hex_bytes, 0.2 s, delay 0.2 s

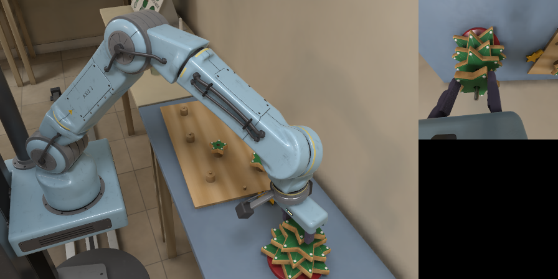R 159 586 466, 14 99 9, -54 0 84, 50. Camera 719, 0 64 77, 100 0 0

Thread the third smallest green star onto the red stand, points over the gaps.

80E80085A80080080055B
